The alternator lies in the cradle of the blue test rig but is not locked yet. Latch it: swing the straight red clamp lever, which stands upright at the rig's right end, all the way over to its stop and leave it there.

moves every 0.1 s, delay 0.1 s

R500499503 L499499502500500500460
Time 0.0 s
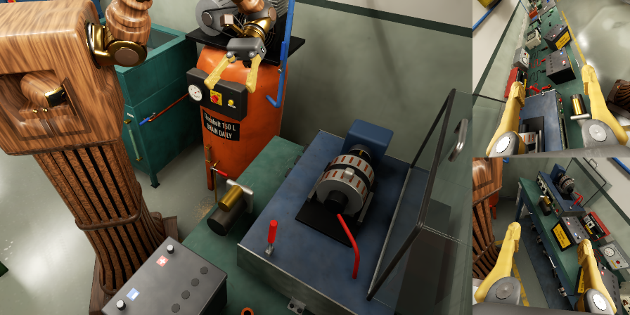C545 R362614353589539522533474409100e271536378 L495592398461541418418525551100e462518434

L502500501500498498500
L505502498500495496500
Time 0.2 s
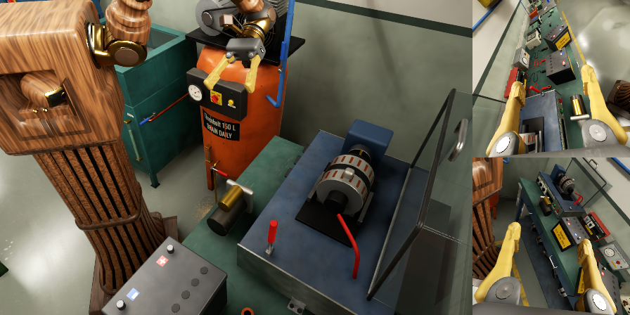C545 R362614353589539522533474409100e271536378 L495592398461541418418525551093e462518434

L510506493499489494500
L515509488499483491500e490505468
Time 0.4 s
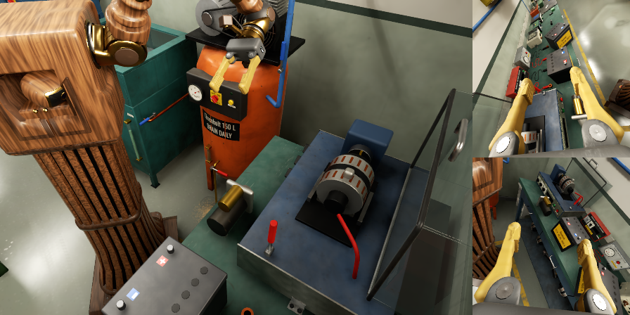C545 R362614353589539522533475409100e271536378 L495593397464542417417527549060e461518434

L518511483499479489500e487508459
L520513480499476489500e484508456
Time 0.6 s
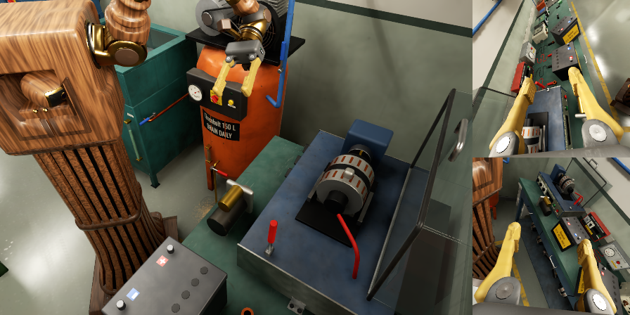C545 R362613353589539522533474409100e271536378 L498595394477543413413532538060e459518430

L521514477499475490500e483508461
L522515476499474491500e482508464
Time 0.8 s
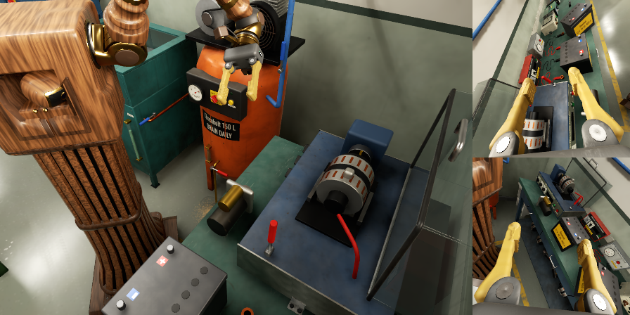C545 R362614352589539522533475409100e271536378 L501597390491543410411537527060e457519425

L522516475500473493500e481509463
L522517473501473496500e480511460
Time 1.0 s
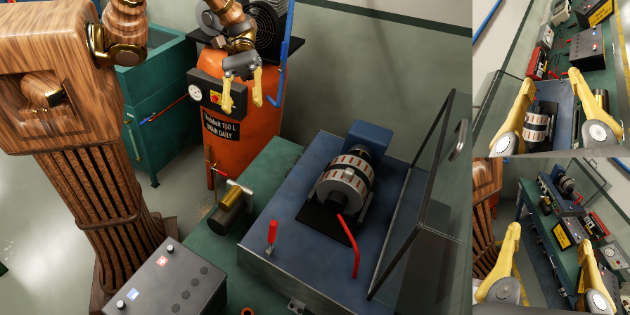C545 R362614353589539522533474409100e271536379 L505599386505542410410541514060e455520422

L521519469501473499500e478514457
L520521466502473502500e475517454
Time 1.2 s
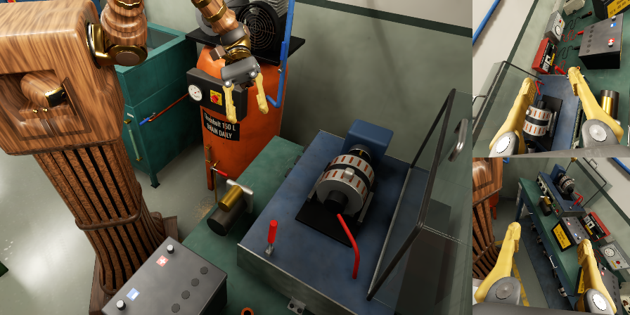C545 R362614353589539522533474409100e271536378 L508602381519543412409542501060e452520417

L519523464503474505500e472519454
L517524463505475509500e471520455
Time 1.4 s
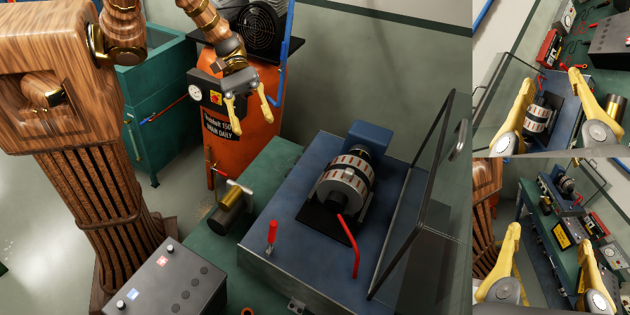C545 R362614353589539522533475409100e271536379 L510605376528544414409542492060e450521414

L515524462507477513500
L513525462508480516500
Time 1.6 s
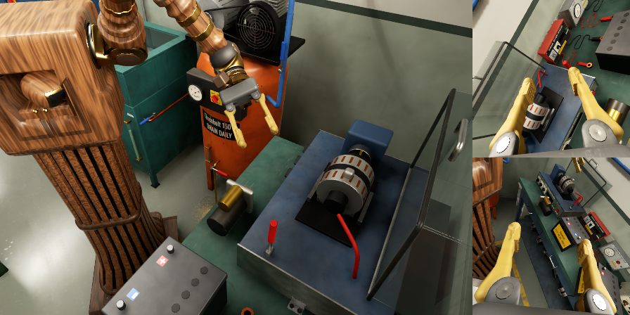C545 R362614353589539522533474409100e271536379 L513609370536548420409538481060e446523409

L511525463510483518500
L509525466512486519500
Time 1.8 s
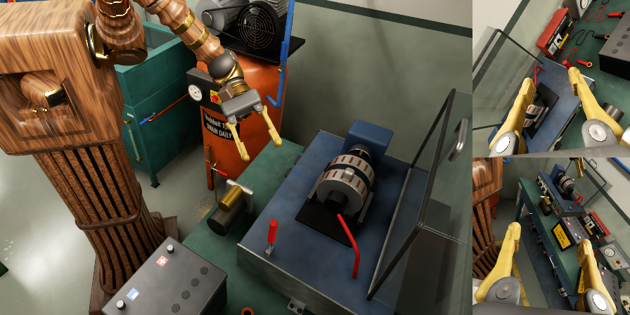C545 R362614353589539522533474409100e271536379 L514613364540554426409531473060e443525405

L507525470514488520500
L505524473515491521500e526509502
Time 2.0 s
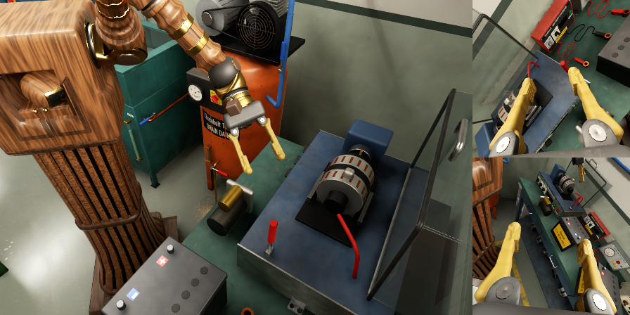C545 R362614353589539522533474409100e271536378 L516618357538566435408521468060e443526404

L505522476516493520500e529514497
L506520479516494519500e524525483
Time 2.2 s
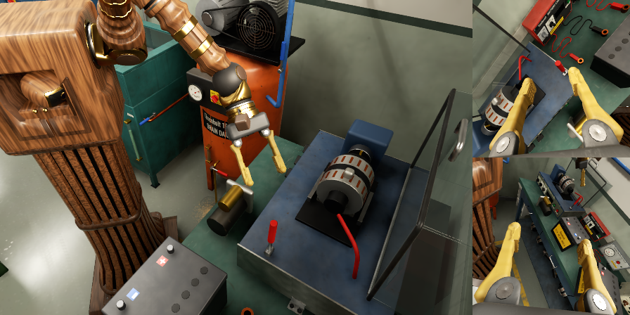C545 R362614353589539522533474409100e271536379 L516622353532575443407513466060e446526406

L506519483516496517500
L505519489515497516500
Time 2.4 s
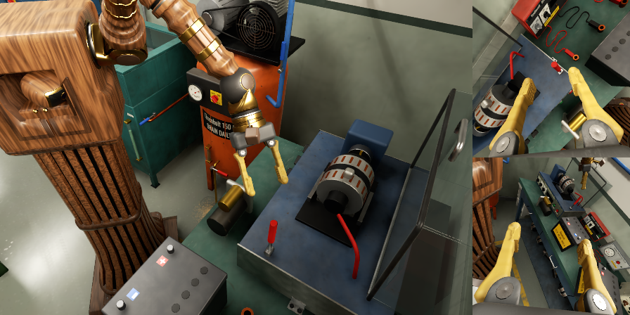C545 R362613353589539522533474409100e271536379 L517625349526582450407507464060e450528405

L502517494513498513500
L500513498510498510500
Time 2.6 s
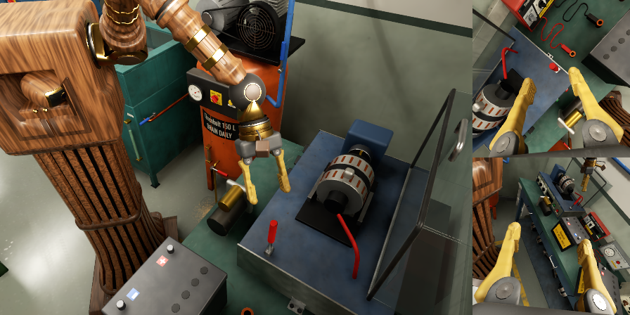C545 R362614352589539522533475409100e271536379 L518628347520588457407503464060e450533399

L499508501507499506500
L499504503
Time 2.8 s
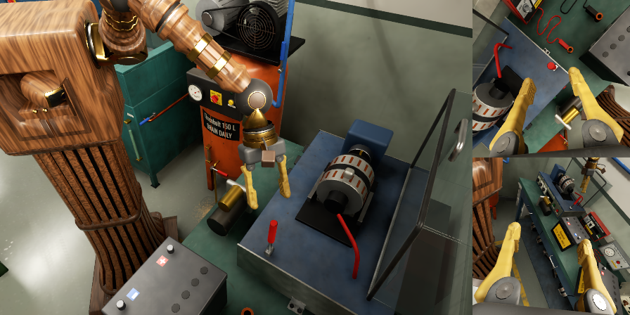C545 R362614352589539522533475409100e271536379 L518629346517590460407501463060e449535397

hold
hold
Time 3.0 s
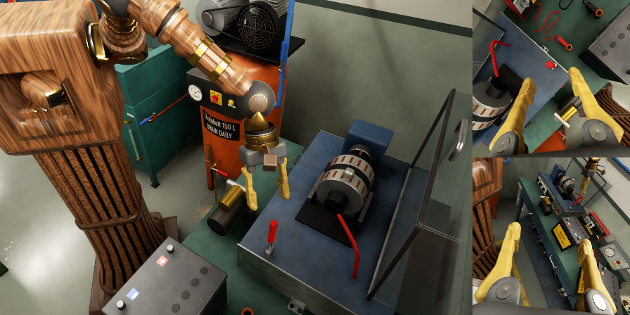C545 R362614353589539522533474409100e271536379 L517630347515591462407501463060e449537396

hold
hold
hold
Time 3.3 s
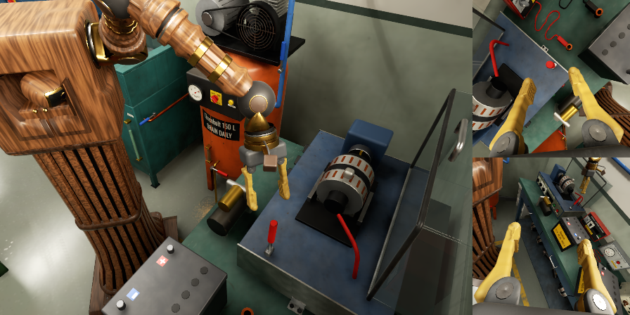C545 R362614353589539522533475409100e271536379 L517630347515591463407501463060e449537395

hold
L500498504
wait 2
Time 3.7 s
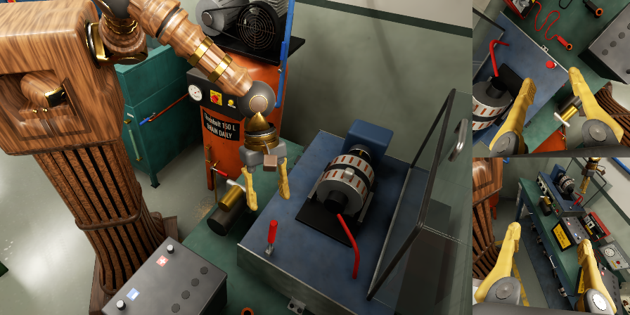C545 R362614353589539522533475409100e271536378 L517630347515591463407501463060e449537396

hold
L499499503
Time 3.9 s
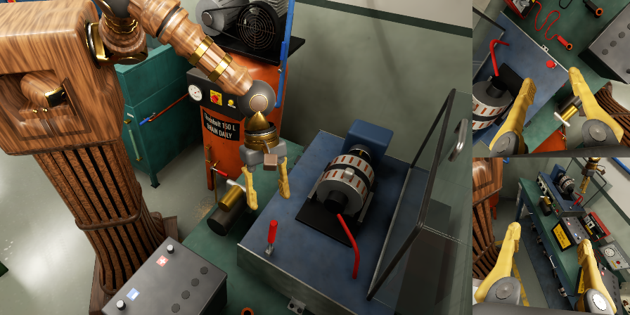C545 R362614353589539522533475409100e271536378 L517630347515591463407501463060e449537396

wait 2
L502508498499500500494
L504518494499500500487
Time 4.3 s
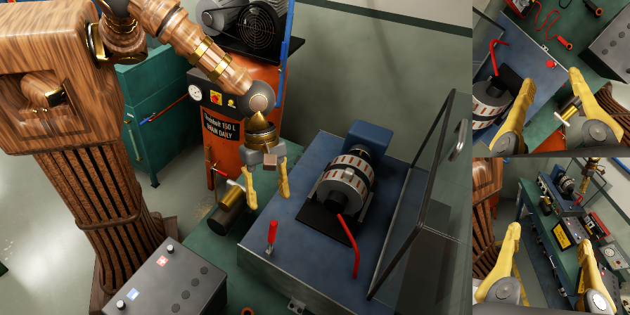C545 R362614353589539522533475409100e271536378 L517630347515591463407500463060e449537396

L506530489
L507535487499499500495
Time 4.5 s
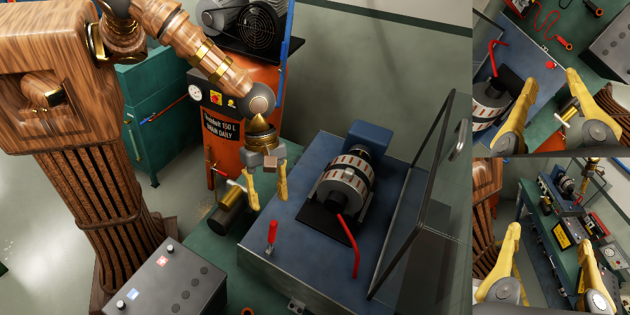C545 R362614353589539522533474409100e271536378 L518632346515591462407500463047e450538395

L507535487
L506531488
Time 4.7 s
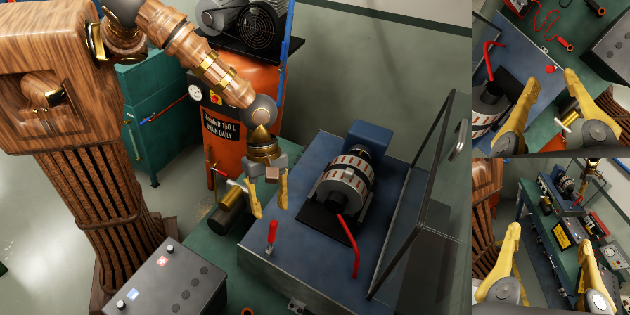C545 R362614353589539522533474409100e271536379 L519637344515591462407500463042e453541393

L504524492
L503517495
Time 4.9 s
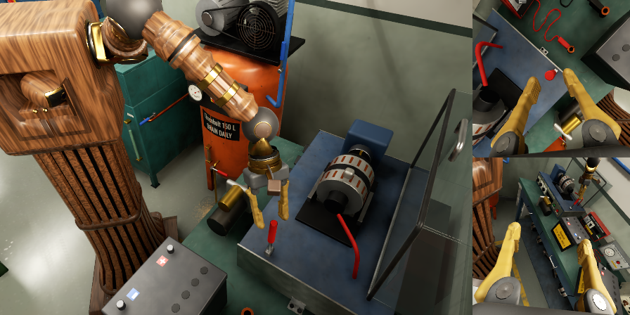C545 R362614353589539522533474409100e271536379 L520644341515591462407500463042e456547391

L502509498
L501504501500500500497
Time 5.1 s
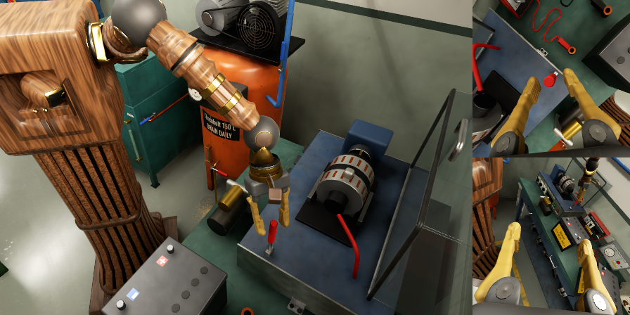C545 R362614353589539522533474409100e271536379 L520646340515591462407500463042e457548391

hold
L500499503500500500461
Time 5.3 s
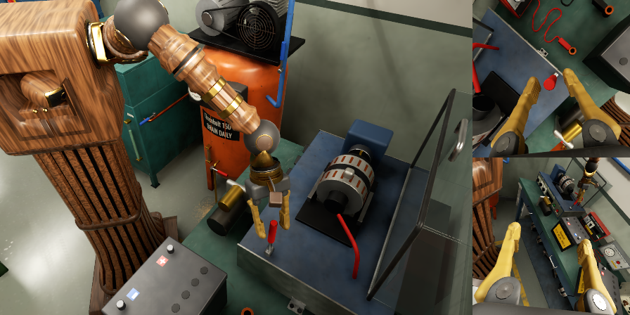C545 R362614353589539522533474409100e271536379 L521647339515591462407500463039e457549390

hold
hold
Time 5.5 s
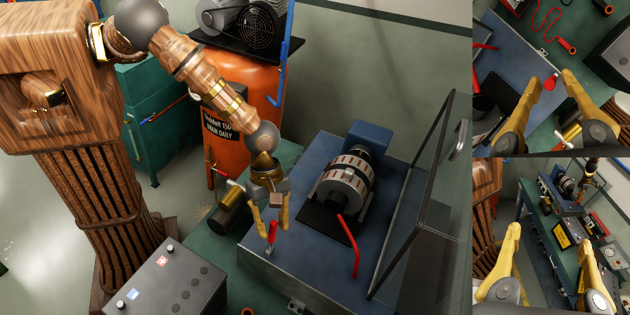C545 R362614353589539522533474409100e271536379 L521647339515591462407500463020e457549390

hold
hold
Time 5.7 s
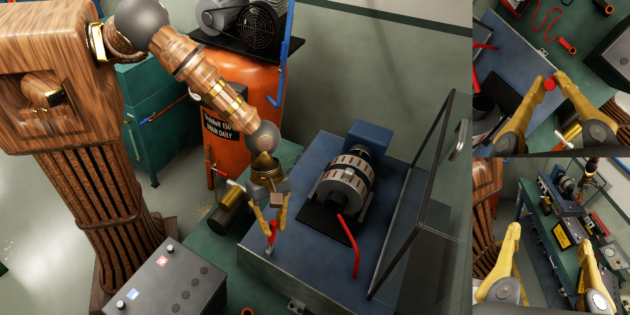C545 R362614353589539522533475409100e271536379 L521647339515591462407500463016e457549390

hold
L495499505
L491499507500500499500
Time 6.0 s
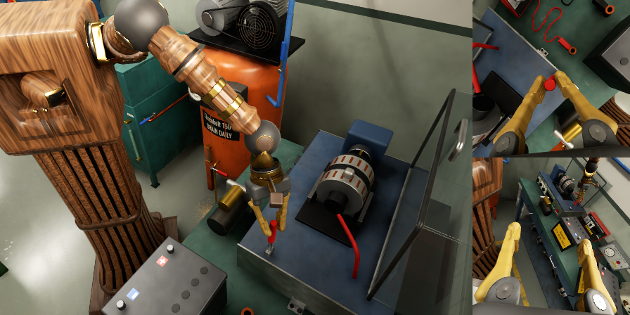C545 R362614353589539522533475409100e271536378 L521647339515591462407500462015e457549390

L486500511501500497500
L482501514503500496500
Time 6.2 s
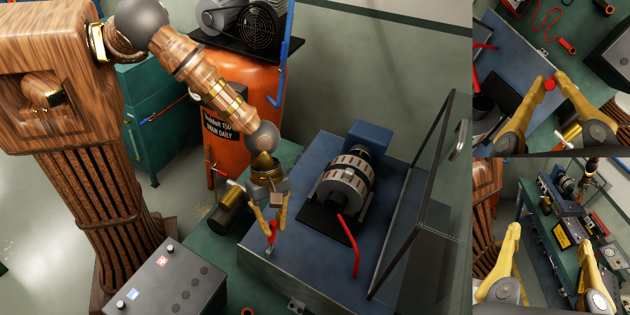C545 R363614352589539522533475409100e271536378 L521647339516591462407500463016e456548391

R496499503 L478502516505496495500
L476503518506493495500
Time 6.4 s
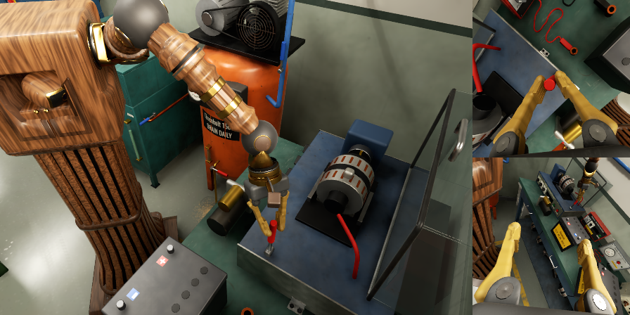C545 R363614352589539522533475409100e271536378 L519647340518591463407503463016e453546390

L484503513504489494500
L489502510503488494500
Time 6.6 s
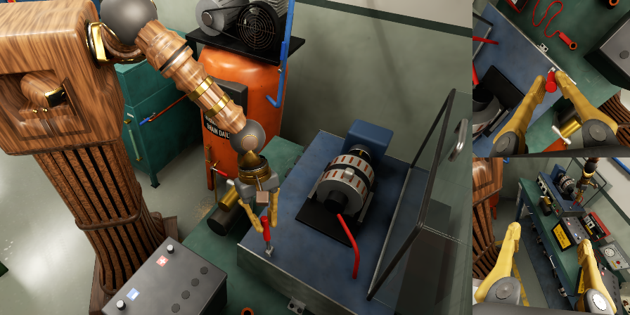C545 R362614353589539522533474409100e271536379 L515648343523592467409508460016e450546389

L488503511503486494500
L487505512502486495500
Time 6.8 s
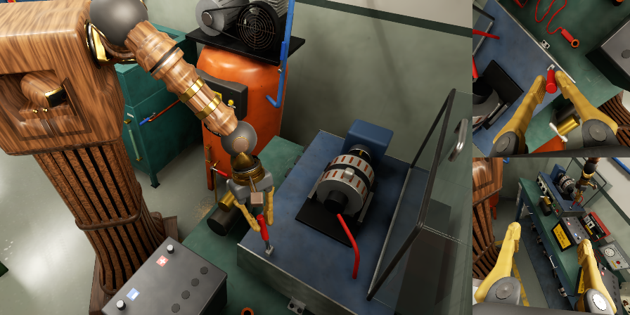C545 R363614352589539522533475409100e271536379 L515649344526591469411511456016e447546388

L486506512502485495500e464530474
L486507512500484496500e464532475
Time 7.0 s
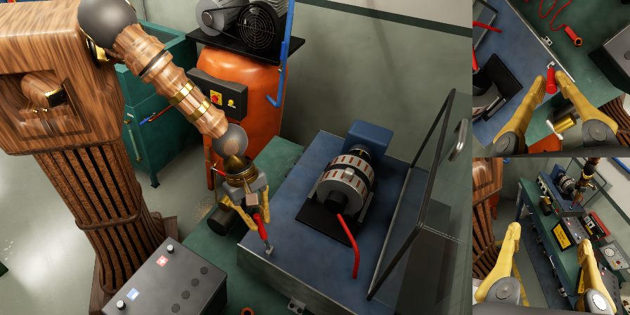C545 R362614353589539522533475409100e271536379 L513649345532591473415515450016e443547386

L483511514499481497500e463533476
L479517517496477498500e466532479
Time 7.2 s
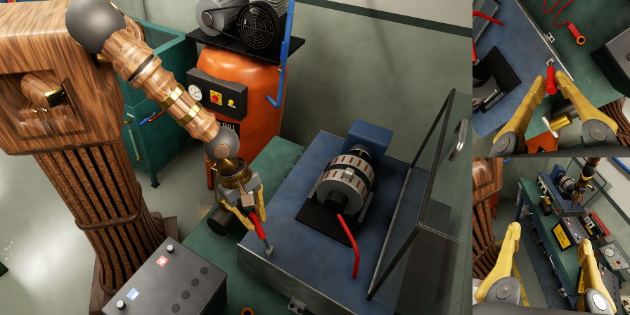C545 R362614353589539522533475409100e271536378 L511650346536590476419517444016e438548384

L476524519493476501500e475531482
L474530519489477504500e487527486
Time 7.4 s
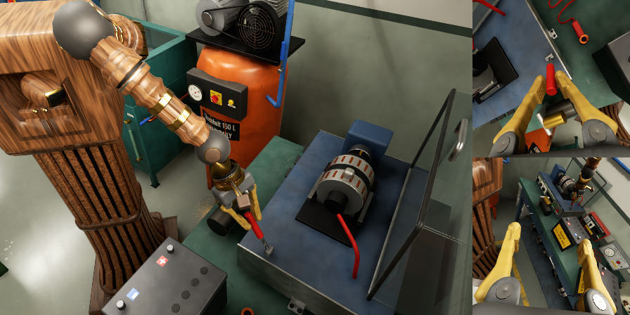C545 R362614353589539522533475409100e271536378 L509652348540589480426519436016e433550382

L476534519487480507500e504520491
L480533515487484507500e509521492
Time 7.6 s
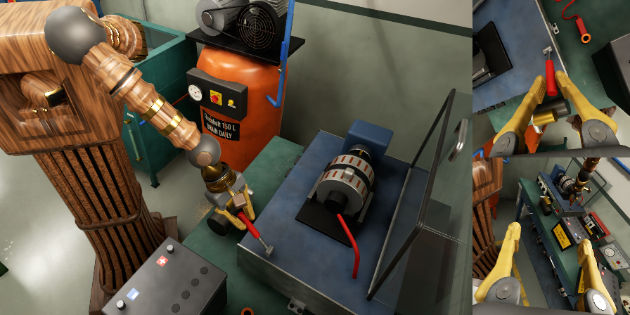C545 R362614353589539522533474409100e271536379 L504657351542589481436513424016e431553381

L485528512490491506500e507523491
L488524509494495504500e506522492
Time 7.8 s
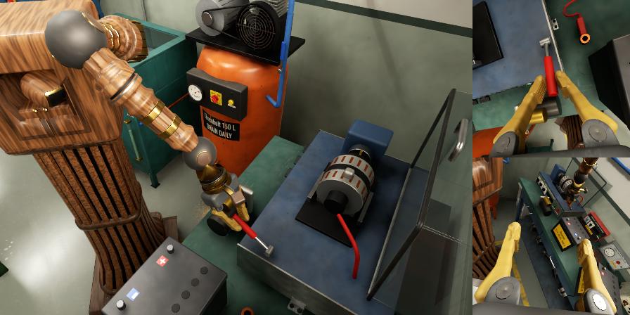C545 R362613353589539522533474409100e271536378 L502661352540589477442505418016e429556379

L491518508e510515495
Le513509498
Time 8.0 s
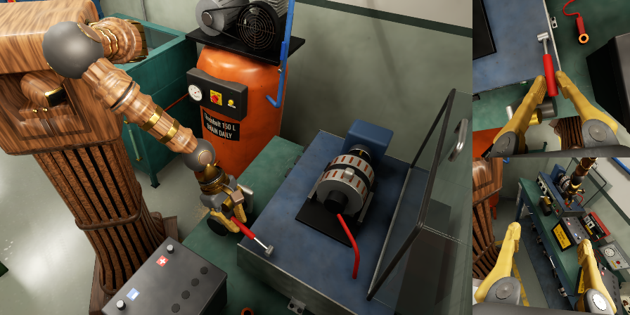C545 R362614353589539522533474409100e271536378 L501664353540588475444502417016e428559378

L494510506499499502500
hold
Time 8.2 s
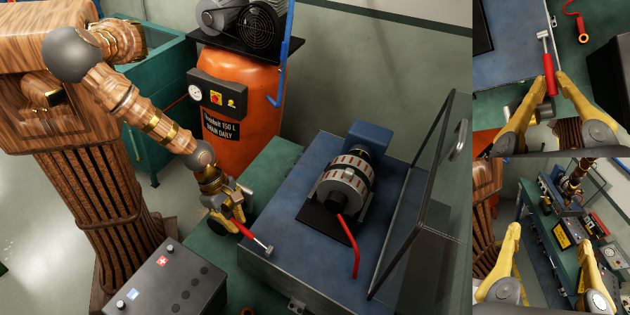C545 R362614353589539522533474409100e271536378 L501664353540588475445501417016e428559378

hold
hold
